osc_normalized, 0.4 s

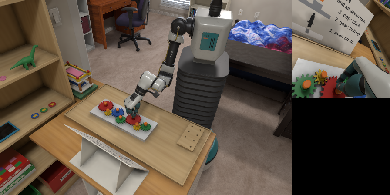R 485 -332 91, -1 0 -100, 77 -63 -1, 0, tips 13 40 125, 17 50 125, 6 44 66, -10 42 59, -22 41 53. Base. Camera 1214 -57 886, -73 -20 -65, -28 96 1

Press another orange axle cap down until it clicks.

[0.163, 0.131, -0.077, 0.008, -0.002, 0.200, 1.00, 0.001, 0.004, -0.005, 0.001, 0.001, 0.000, 0.000, 0.003, -0.001, -0.003, 0.002, 0.001, -0.001, -0.001, -0.004, 0.000, 0.000, 0.000]
